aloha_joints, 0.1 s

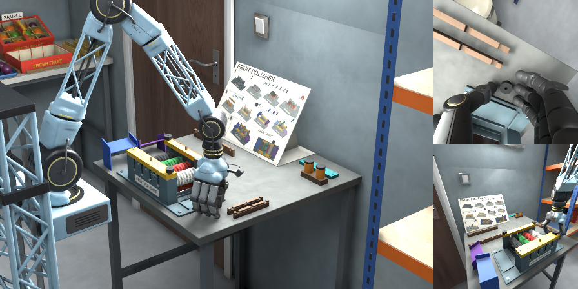R joints 5 20 -27 130 16 33 113, 472 -235 24, -1 0 -100, -93 -37 1, 35, tips 0 -30 176, 30 28 178, 0 28 178, -30 27 178. Torso joints 387. Base. Camera -761 -1801 1104, 57 72 -40, 78 -62 0
[0.094, 0.347, -0.479, 2.270, 0.282, 0.584, 1.977, 0.23, 0.000, -0.030, 0.176, 0.030, 0.028, 0.178, 0.000, 0.028, 0.178, -0.030, 0.027, 0.178, 0.387, 0.000, 0.000, 0.000]

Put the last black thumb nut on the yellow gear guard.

[0.093, 0.347, -0.480, 2.270, 0.281, 0.585, 1.978, 0.15, 0.000, -0.022, 0.176, 0.030, 0.020, 0.178, 0.000, 0.021, 0.178, -0.030, 0.019, 0.178, 0.387, 0.000, 0.000, 0.000]
